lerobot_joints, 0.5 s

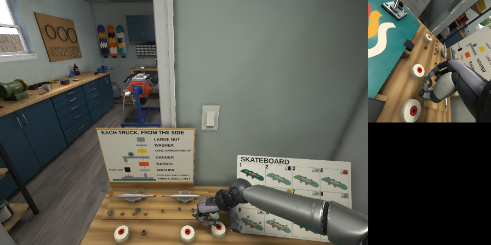R joints 103 45 61 92 -55 -39 -43, 522 -76 102, -1 0 -100, 33 94 -1, 12, tips 14 21 91, 14 54 92, 6 38 53, -9 35 47. Torso joints 789. Base. Head 0 25. Camera 143 -2 675, 90 0 -43, 0 -100 0
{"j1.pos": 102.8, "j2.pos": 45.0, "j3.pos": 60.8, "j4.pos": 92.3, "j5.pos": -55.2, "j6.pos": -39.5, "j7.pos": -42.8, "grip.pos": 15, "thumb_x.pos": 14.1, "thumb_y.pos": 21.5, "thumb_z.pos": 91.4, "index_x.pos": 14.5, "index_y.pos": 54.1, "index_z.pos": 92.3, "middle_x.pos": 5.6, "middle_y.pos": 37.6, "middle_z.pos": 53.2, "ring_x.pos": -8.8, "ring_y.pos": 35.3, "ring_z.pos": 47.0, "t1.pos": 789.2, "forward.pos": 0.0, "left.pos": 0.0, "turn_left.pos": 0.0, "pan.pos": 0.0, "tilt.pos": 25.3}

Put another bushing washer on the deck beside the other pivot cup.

{"j1.pos": 102.4, "j2.pos": 62.7, "j3.pos": 67.9, "j4.pos": 100.2, "j5.pos": -48.9, "j6.pos": -71.1, "j7.pos": -81.0, "grip.pos": 0, "thumb_x.pos": 14.1, "thumb_y.pos": 26.6, "thumb_z.pos": 88.9, "index_x.pos": 15.6, "index_y.pos": 46.6, "index_z.pos": 88.9, "middle_x.pos": 5.6, "middle_y.pos": 37.6, "middle_z.pos": 53.1, "ring_x.pos": -8.7, "ring_y.pos": 35.3, "ring_z.pos": 46.9, "t1.pos": 790.1, "forward.pos": 0.1, "left.pos": 0.0, "turn_left.pos": 0.0, "pan.pos": 0.0, "tilt.pos": 25.3}
